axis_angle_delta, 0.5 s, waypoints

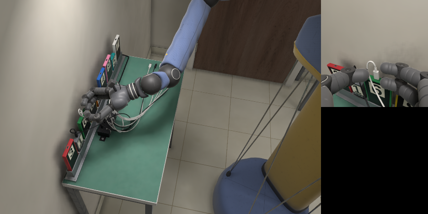R 841 -380 991, 94 -16 -31, -21 -97 -15, 19, tips 0 -21 158, 15 19 160, -15 22 160. Base. Camera 896 324 1889, -28 -54 -79, -91 41 4

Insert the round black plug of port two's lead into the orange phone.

position: -6.4 0.9 2.9; rotation: -0.84 0.27 -0.47 13.0; gripper: 1.8; thumb: 0.0 0.0 0.0; index: 0.0 0.1 0.0; middle: 0.0 -0.2 0.0
base: 0.0 0.0 -0.1
